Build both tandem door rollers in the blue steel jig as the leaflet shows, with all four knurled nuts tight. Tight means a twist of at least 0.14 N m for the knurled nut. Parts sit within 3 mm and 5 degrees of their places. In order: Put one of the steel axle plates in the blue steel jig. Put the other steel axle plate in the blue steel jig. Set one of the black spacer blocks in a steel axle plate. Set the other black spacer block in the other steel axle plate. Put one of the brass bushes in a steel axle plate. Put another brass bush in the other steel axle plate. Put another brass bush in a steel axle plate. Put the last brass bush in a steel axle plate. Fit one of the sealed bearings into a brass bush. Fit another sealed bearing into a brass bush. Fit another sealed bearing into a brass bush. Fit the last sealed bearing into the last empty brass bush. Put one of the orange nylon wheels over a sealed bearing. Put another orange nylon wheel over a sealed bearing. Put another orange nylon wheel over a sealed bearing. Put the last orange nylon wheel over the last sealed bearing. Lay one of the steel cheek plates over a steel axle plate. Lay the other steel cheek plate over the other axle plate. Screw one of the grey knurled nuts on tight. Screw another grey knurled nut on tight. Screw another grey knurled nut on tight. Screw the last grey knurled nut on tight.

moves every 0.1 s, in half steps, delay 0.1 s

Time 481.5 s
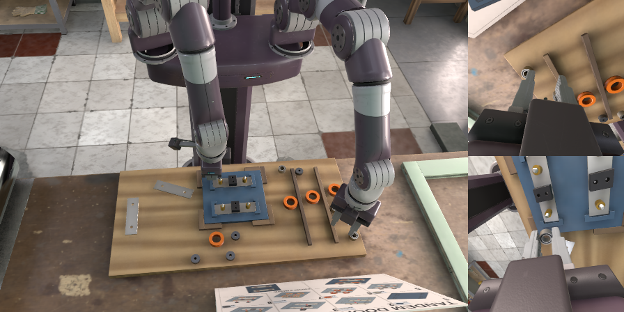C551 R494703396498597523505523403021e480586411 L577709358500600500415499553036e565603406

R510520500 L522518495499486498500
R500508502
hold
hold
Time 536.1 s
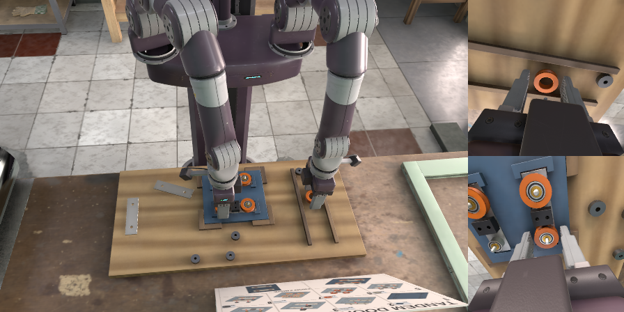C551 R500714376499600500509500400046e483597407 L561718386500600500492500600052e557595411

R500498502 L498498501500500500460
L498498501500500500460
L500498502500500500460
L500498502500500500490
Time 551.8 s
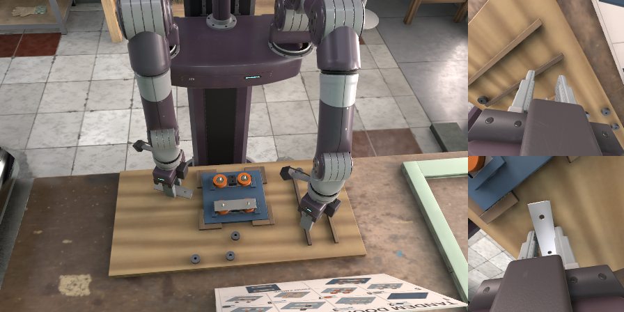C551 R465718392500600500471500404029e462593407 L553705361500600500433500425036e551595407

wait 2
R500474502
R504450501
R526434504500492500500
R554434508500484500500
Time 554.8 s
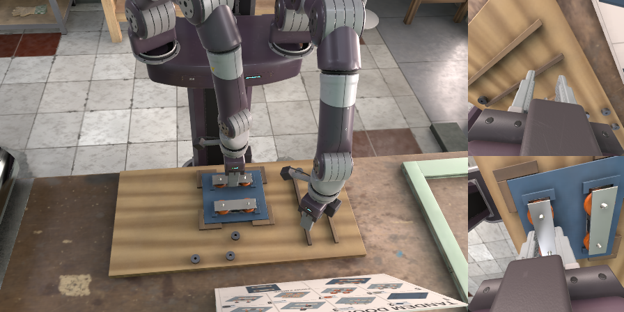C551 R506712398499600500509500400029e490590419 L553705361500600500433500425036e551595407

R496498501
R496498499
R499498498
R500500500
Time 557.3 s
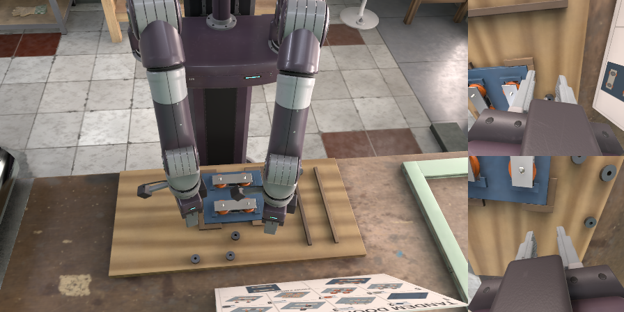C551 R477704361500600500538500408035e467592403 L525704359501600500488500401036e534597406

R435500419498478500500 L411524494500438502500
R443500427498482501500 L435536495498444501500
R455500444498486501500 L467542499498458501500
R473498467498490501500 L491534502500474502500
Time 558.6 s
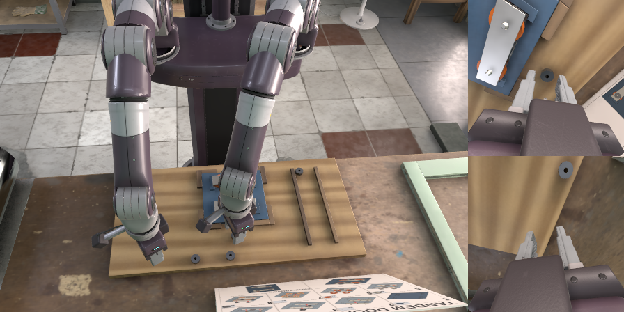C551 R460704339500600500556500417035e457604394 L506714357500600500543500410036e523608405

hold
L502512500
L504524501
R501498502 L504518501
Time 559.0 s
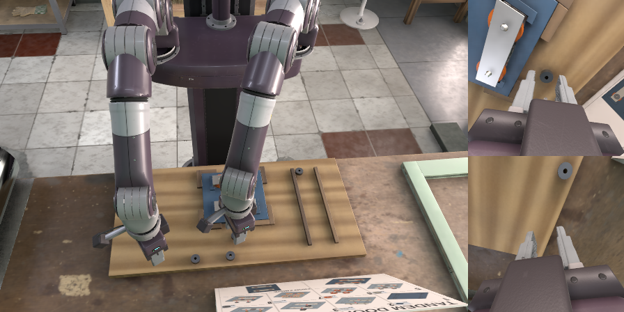C551 R460704339500600500556500417035e457604394 L506715357500600500543500410036e523609404

L501506502
hold
hold
hold
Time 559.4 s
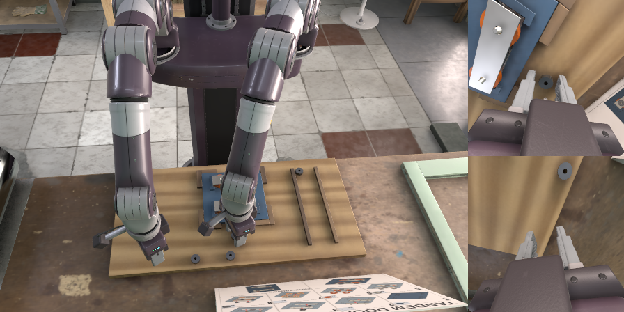C551 R460704339500600500556500417035e457604394 L507718357500600500543500410036e523611404

L502498500498500500464
hold
hold
hold
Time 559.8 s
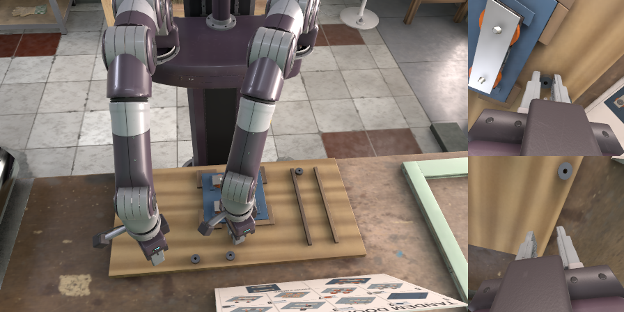C551 R460704339500600500556500417035e457604394 L507718357500600500543500410020e523611404

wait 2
L501472504
L504444509500496500500
L513432534502480500500
L524438563502464500500
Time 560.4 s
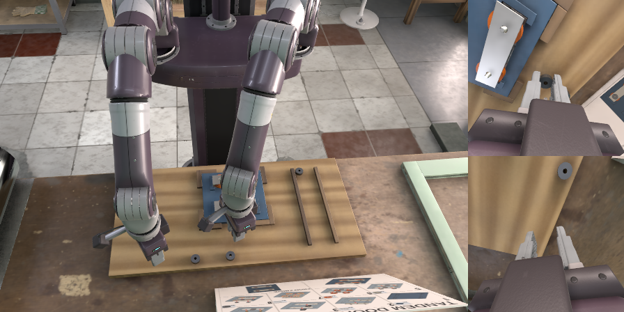C551 R460704339500600500556500417035e457604394 L507712358500600499544499410020e523606405

L532460585500452500500
L534486590502450500500
L526512566502466500500
L514524536502486499500
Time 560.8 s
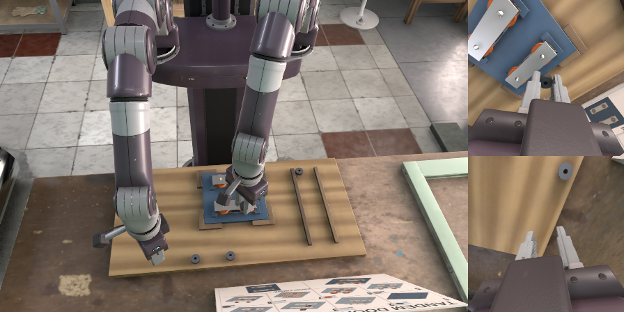C551 R460704339500600500556500417035e457604394 L513704373500600499570500429020e527590413

L505520515
L501508504
hold
hold
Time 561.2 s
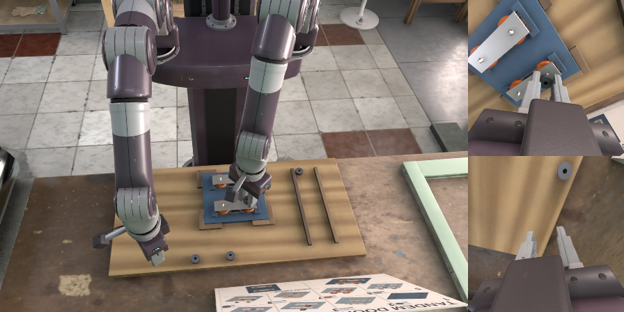C551 R460704339500600500556500417035e457604394 L515708377500600500574500433020e527592413

hold
hold
hold
L503500503
L505502503
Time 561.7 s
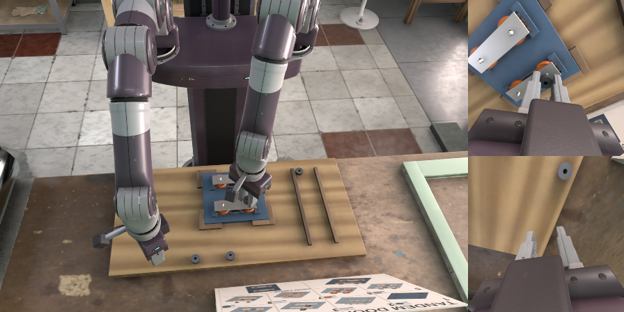C551 R460704339500600500556500417035e457604394 L515708378500600500574500433020e527592413

L503504503
L502506500
L500504500
L500502502
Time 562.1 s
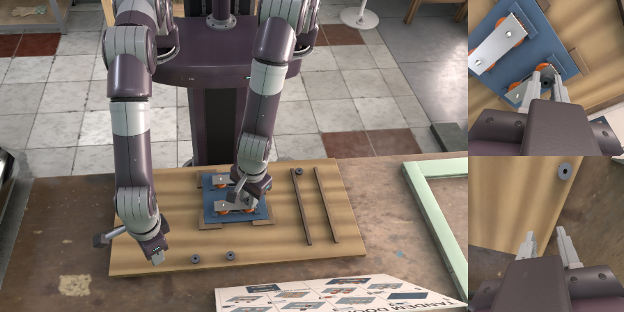C551 R460704339500600500556500417035e457604394 L515709378500600500574500433020e527592413

hold
hold
L501498502500546502500
L501498502500594502500
L501498502500612500500
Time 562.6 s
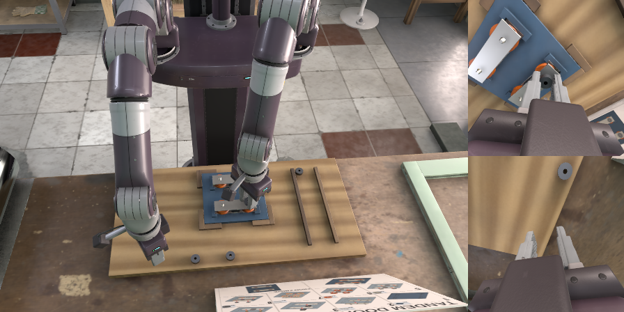C551 R460704339500600500556500417035e457604394 L515709378500600500556500417020e527593413

L499498504500612500500
L499500504500614500500
L501500504502614500500
L501500504502612500500
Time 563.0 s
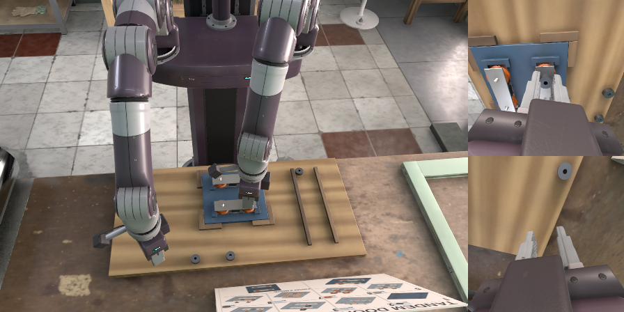C551 R460704339500600500556500417035e457604394 L515709377500600499474499403020e527593413

L501500504500612500500
L501500504500614500500
L501500504502614499500
L501500504502614499500
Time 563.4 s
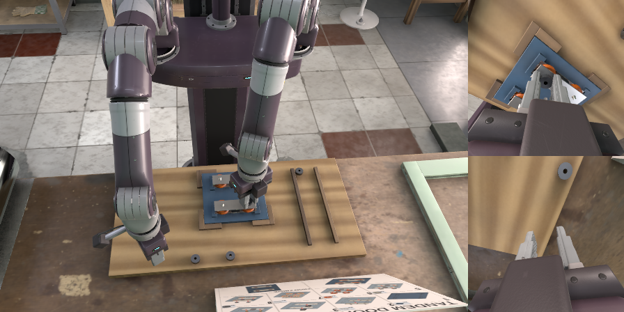C551 R460704339500600500556500417035e457604394 L515710377500600499410499456020e527593413

L501500504500614500500
L503500505500612500500
L503500505502612499500
L503500505502614499500
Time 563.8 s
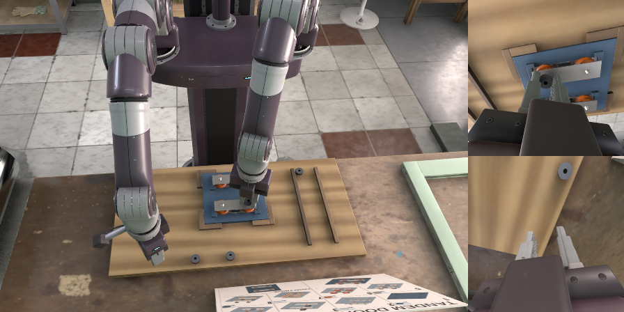C551 R460704339500600500556500417035e457604394 L515710377500600499408500538020e527593413

L503500505500614500500
L503500505500614500500
L503500505500612500500
L503500505500612500500
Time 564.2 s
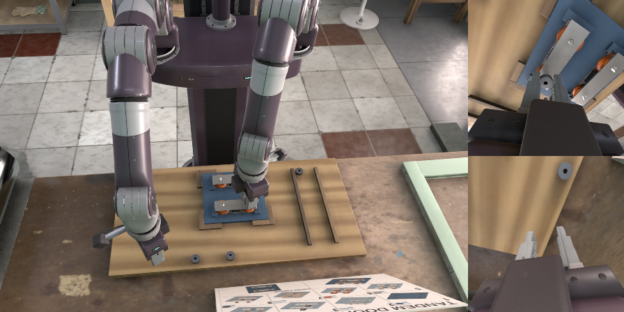C551 R460704339500600500556500417035e457604394 L515710377500600500469500595020e527593413

L503500505500614498500
L501500502500614498500
L501500502502614500500
L501500502500612500500
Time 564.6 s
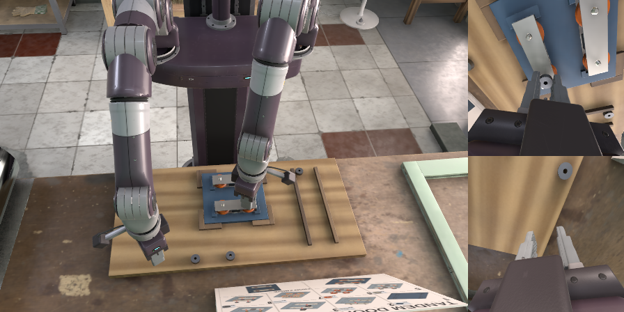C551 R460704339500600500556500417035e457604394 L515710378500600500551500586020e527593413

L501500502500612500500
L501500502500614500500
L501500502500598500510
L501500502500518500508
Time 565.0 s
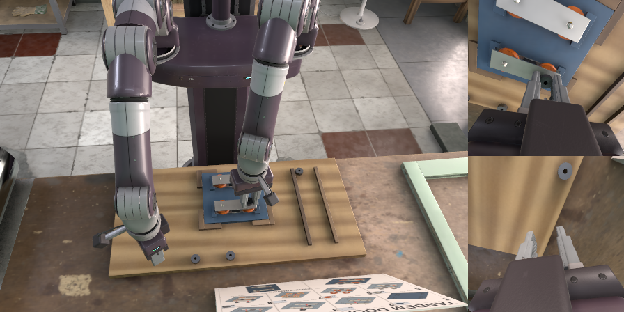C551 R460704339500600500556500417035e457604394 L515710378500600500598500519020e527593413

L501500502500432500500
L500498500498390500500
L500498502498382500500
L501498502500384500500
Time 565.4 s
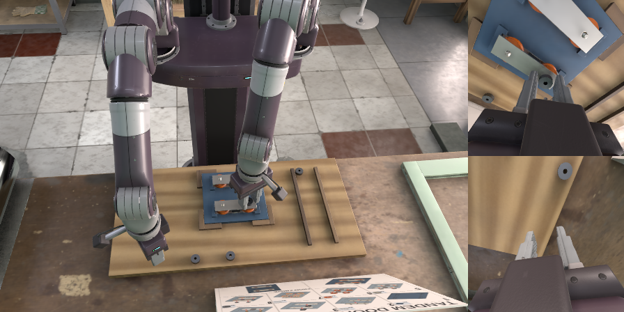C551 R460704339500600500556500417035e457604394 L515710378500600500578500562028e527593413

L501498502500384500500
L501498502500384500500
L500498502500384500500
L500498502500384500500
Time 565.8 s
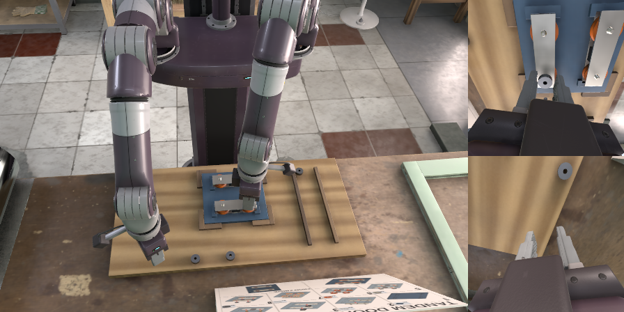C551 R460704339500600500556500417035e457604394 L516710378500600500502500600028e527593413

L501498502500384500500
L501498502500384500500
L501500502500384500500
L500500502500384500500
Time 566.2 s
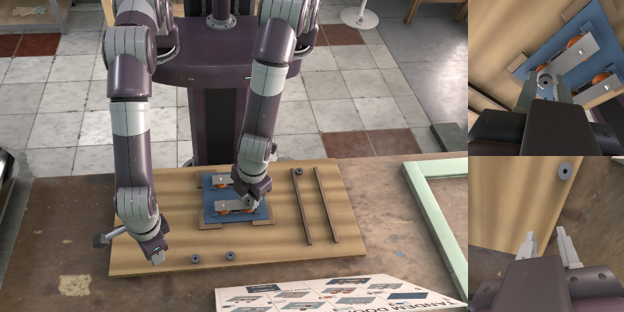C551 R460704339500600500556500417035e457604394 L516710378500600500424500566028e527593413

L500498502500384500500
L500498502500384500500
L501498502498384500500
L501498502498386500500
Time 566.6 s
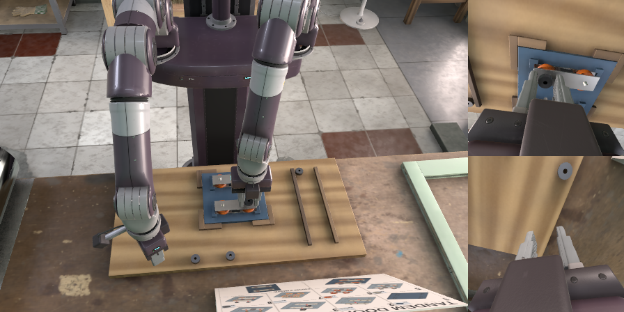C551 R460704339500600500556500417035e457604394 L515710378500600500401500484028e527593413

L500498502500386502500
L500498502500384502500
L501498502500384500500
L501498502500384500500
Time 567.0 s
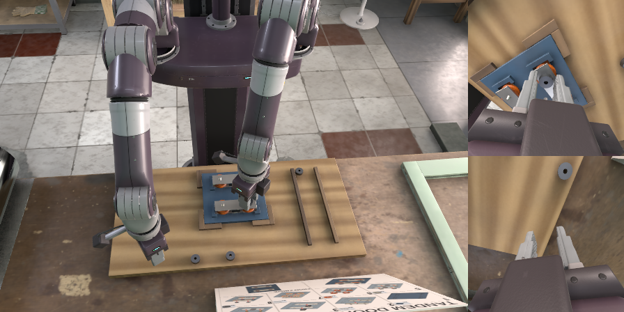C551 R460704339500600500556500417035e457604394 L515710378500600500449500414028e527593413

L500498502500384500500
L500498502498384500500
L501498502498384500500
L501498502500384500500
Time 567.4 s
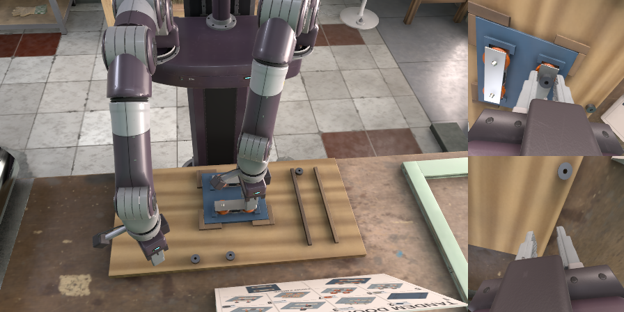C551 R460704339500600500556500417035e457604394 L515710378500600500533500406028e527593413

L501500502500400500485
L500500502500482500500
L500500502500568500500
L501500502500608500500
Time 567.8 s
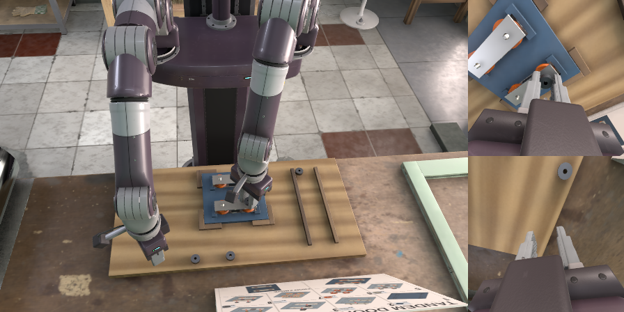C551 R460704339500600500556500417035e457604394 L515710378500600500566500425020e527593413

L501500502500618500492
L501500504500618500500
L501500504500616500500
L501500504502616500500
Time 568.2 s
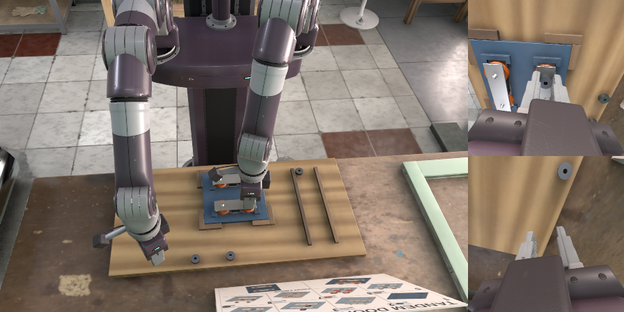C551 R460704339500600500556500417035e457604394 L515710378500600499485499401020e527593413

L501500504502616500500
L501500504502616500500
L501500504500616500500
L501500504500616500500
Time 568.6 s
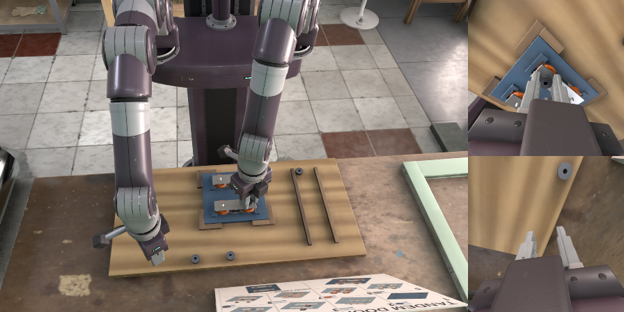C551 R460704339500600500556500417035e457604394 L515710377500600500414500449020e527593413

L501500504502616500500
L501500504502616499500
L501500504500616500500
L501500504500616500500
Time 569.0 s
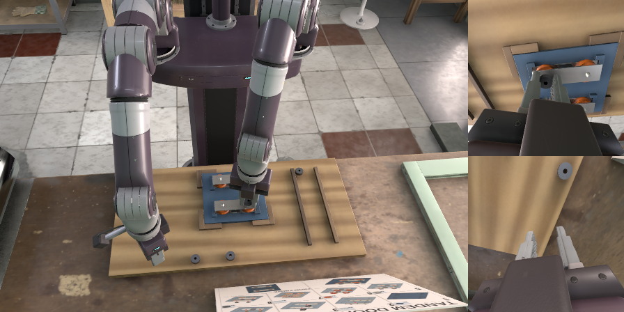C551 R460704339500600500556500417035e457604394 L515710378500600500406500533020e527593413

L501500504500616500500
L501500504502616500500
L501500504502616500500
L501500504500616500500
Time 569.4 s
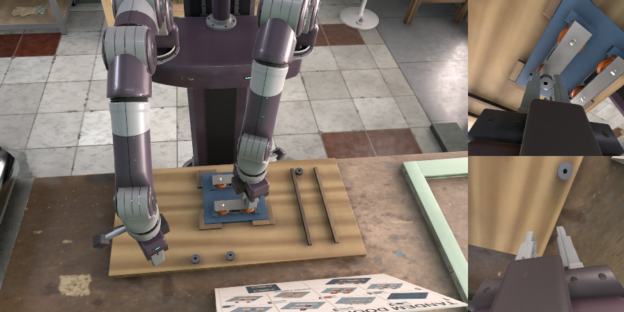C551 R460704339500600500556500417035e457604394 L515710378500600500465500594020e527593413

L501500504500616500500
L501500504500616500500
L501500504500616500500
L501500504500616500500
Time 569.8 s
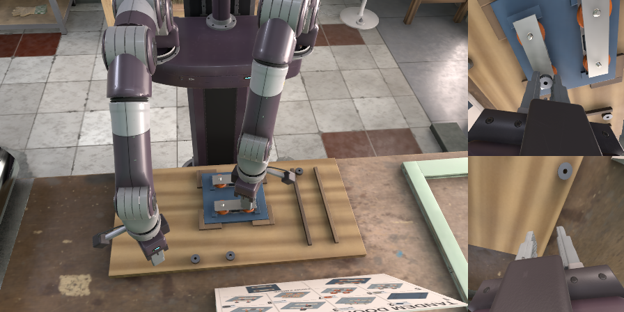C551 R460704339500600500556500417035e457604394 L515710378500600500549500587020e527593413

L501500504500616500500
L501500502500616500500
L501500502502608500500
L501500502500566500500
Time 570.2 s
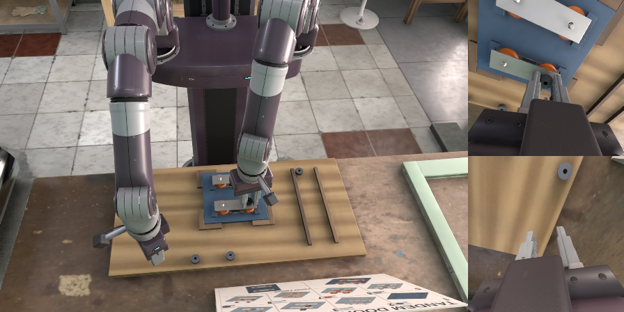C551 R460704339500600500556500417035e457604394 L515710378500600500598500518020e527593413

L501500504500524500500
L501500504500504500500
hold
L501500504500490500510
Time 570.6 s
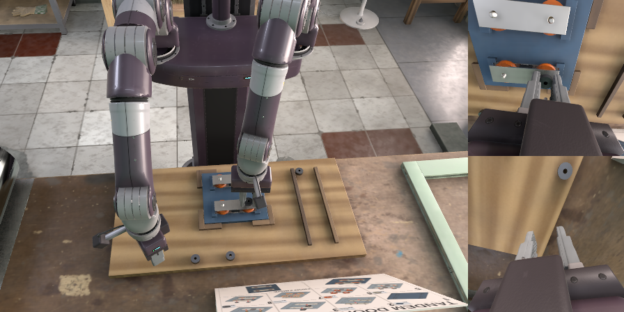C551 R460704339500600500556500417035e457604394 L515710378500600500600500498020e527593413

L501500504500450500508
L500498500500408500500
L500498500500388500500
L502498500500384500500
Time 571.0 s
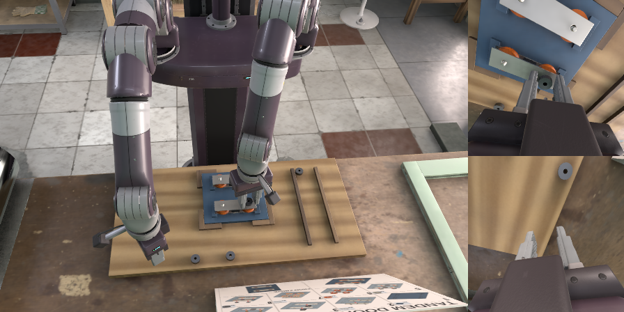C551 R460704339500600500556500417035e457604394 L515710378500600500590500544028e527593413

L501498502500384500500
L500498502500384500500
L500498502500384500500
L501498502500384500500
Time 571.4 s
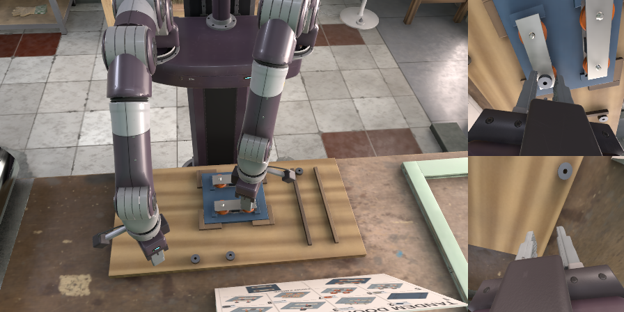C551 R460704339500600500556500417035e457604394 L515710378500600500524500597028e527594413

L501498502500384500500
L501498502500384500500
L500498502500384500500
L500498502500384500500
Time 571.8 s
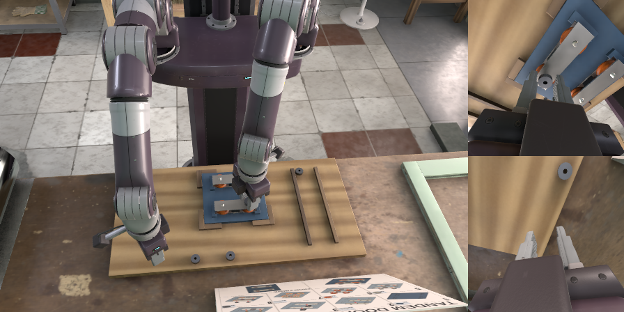C551 R460704339500600500556500417035e457604394 L515710378500600500441500581028e527593413

L501500502500384500500
L501500502500384500500
L501498502500384500500
L500498502500384500500
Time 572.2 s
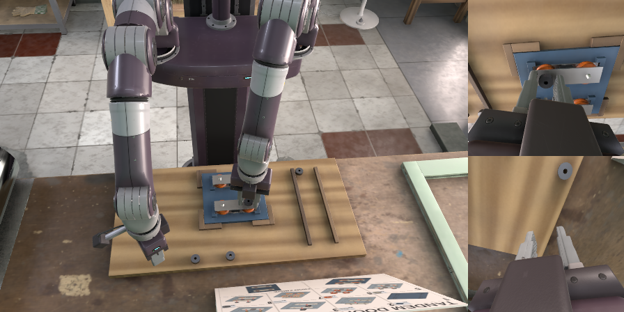C551 R460704339500600500556500417035e457604394 L515710378500600500400500506028e527594413

L500498502500384500500
L501498502500384500500
L501498502498384500500
L501498502498384500500
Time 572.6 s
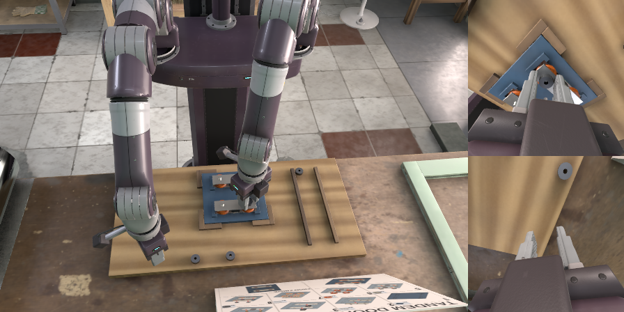C551 R460704339500600500556500417035e457604394 L515710378500600500431500427028e527594413

L500498502500384500500
L500498502500384500500
L501498502500384500500
L501498502500384500500
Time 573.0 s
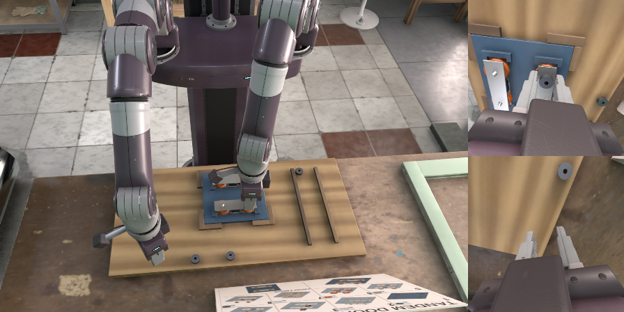C551 R460704339500600500556500417035e457604394 L515710378500600500512500401028e527594413

L501500502498384500500
L500500502498400500485
L500498502500482500500
L500498502500570500500
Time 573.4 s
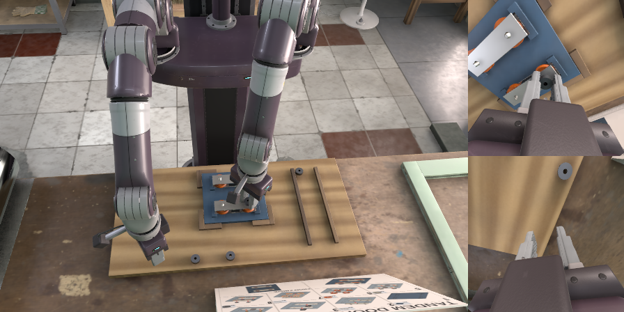C551 R460704339500600500556500417035e457604394 L515710378500600500576500435021e527594413

L500498502500610500500
L500498502500616500492
L500498502500616502500
L500498502500616502500
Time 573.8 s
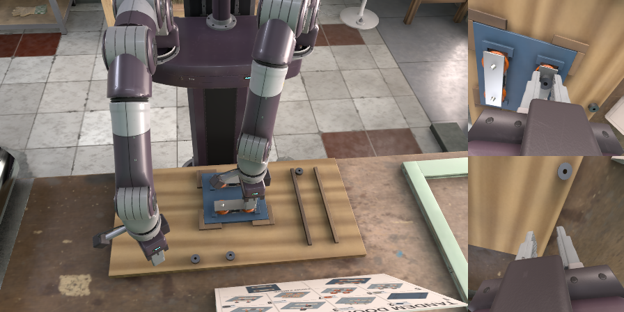C551 R460704339500600500556500417035e457604394 L515710378500600500506500400021e527594413

L499498504500616500500
L501498504500616500500
L501498504502616500500
L501498504502616500500
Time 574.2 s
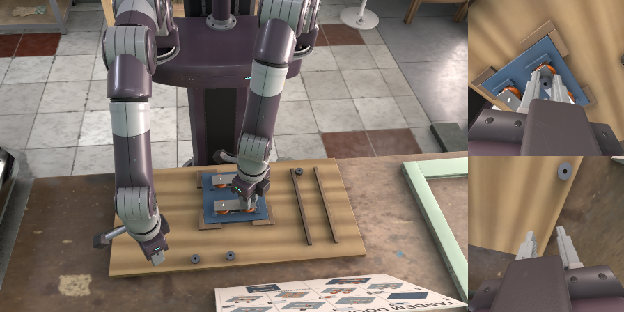C551 R460704339500600500556500417035e457604394 L515710378500600499428499431021e527593413

L501498504502616499500
L501498504500616500500
L501500504500616500500
L501500504502616500500
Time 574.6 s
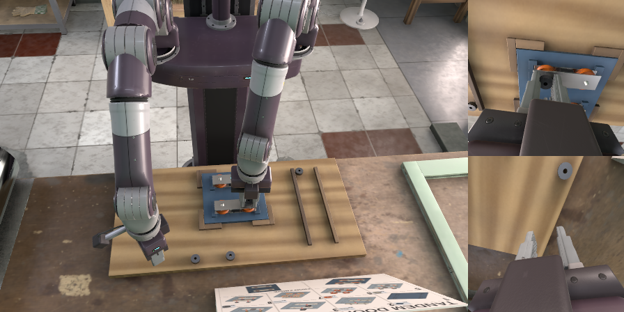C551 R460704339500600500556500417035e457604394 L515710378500600499401500512021e527593413

L501500502502616500500
L501500504500616500500
L501498504500616500500
L501498504500616500500
